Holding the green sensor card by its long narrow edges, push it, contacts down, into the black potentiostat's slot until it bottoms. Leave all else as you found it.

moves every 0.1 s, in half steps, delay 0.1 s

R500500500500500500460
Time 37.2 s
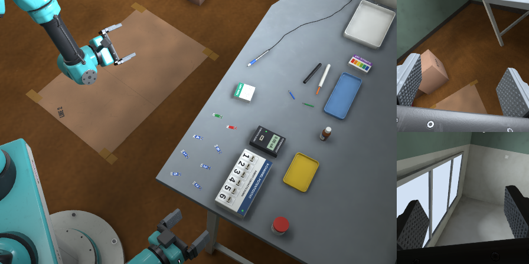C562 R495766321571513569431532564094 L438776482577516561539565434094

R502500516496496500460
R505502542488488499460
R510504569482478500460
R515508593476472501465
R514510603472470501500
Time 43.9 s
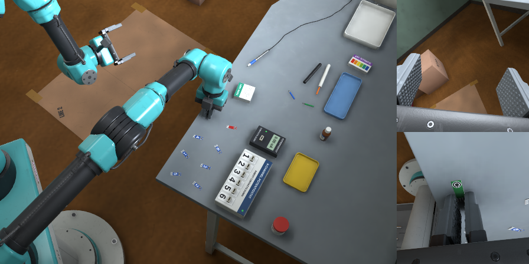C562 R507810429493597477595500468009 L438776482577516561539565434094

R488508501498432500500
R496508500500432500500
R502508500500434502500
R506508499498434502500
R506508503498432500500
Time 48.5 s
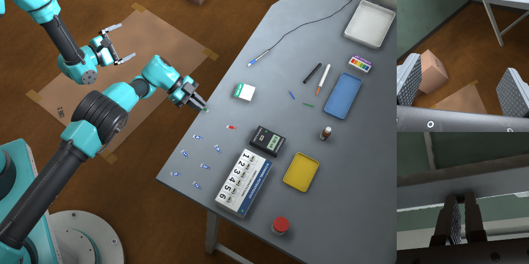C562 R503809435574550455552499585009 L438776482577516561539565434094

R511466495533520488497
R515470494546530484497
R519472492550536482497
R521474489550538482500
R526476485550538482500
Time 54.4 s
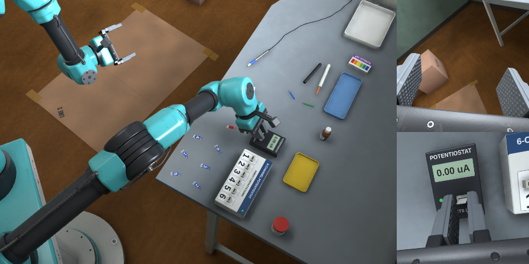C562 R549797402543587474448500415019 L438776482578516561539565434094

hold
R496494502500500500531
R489480507
R476462515
R459450525500500502500
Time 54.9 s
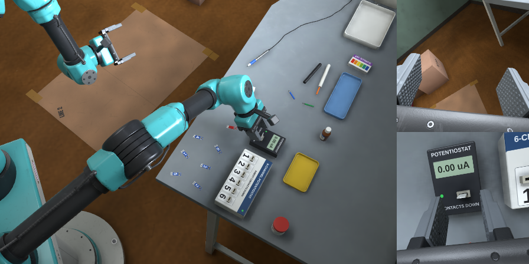C562 R547793404543587474448501414051 L438776482578516561539565434094

R453452528
R460466523
R474484515
R487494508
hold
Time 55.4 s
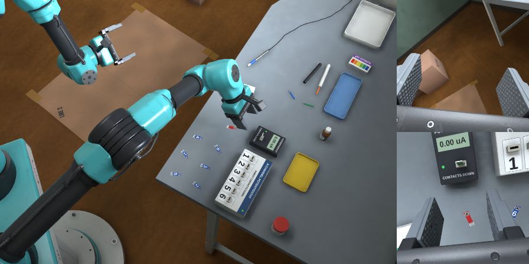C562 R537785409542587475448500414055 L438776482578516561539565434094

hold
hold
hold
hold
hold
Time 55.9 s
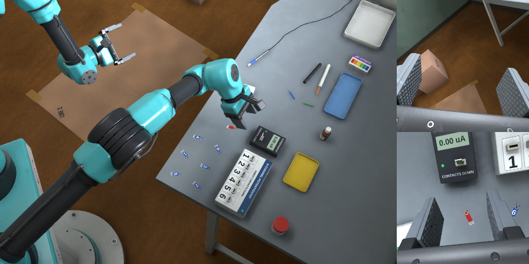C562 R537785409542587474448500414055 L438776482578516561539565434094

hold
hold
hold
hold
hold
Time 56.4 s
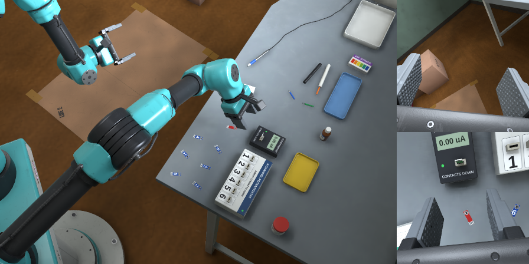C562 R537785409542587474448500414055 L438776482578516561539565434094

done
